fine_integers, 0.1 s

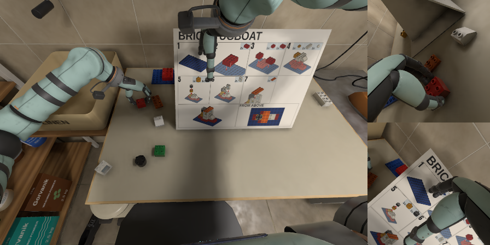R 441 -97 1130, 0 0 -100, 100 0 0, 81, tips 13 -10 103, 18 89 104, 3 90 105. L 524 113 920, 0 0 -100, -20 98 0, 34, tips 13 -15 105, 18 -63 106, 3 -59 105. Base. Camera 145 -8 1335, 54 -7 -84, -11 -99 2
44083,-9668,113034,-22193,-22215,35,8060,1259,-1032,10331,1784,8896,10429,338,8961,10529,52392,11313,91985,3107,-31255,-12,3382,1271,-1496,10466,1767,-6341,10573,317,-5934,10530,0,0,0

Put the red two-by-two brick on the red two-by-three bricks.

44105,-9652,113020,-22196,-22217,24,8060,1258,-1031,10331,1784,8896,10429,337,8961,10529,52404,11311,91998,3107,-31253,-9,2538,1271,-1896,10466,1767,-5741,10573,317,-5434,10530,0,0,0
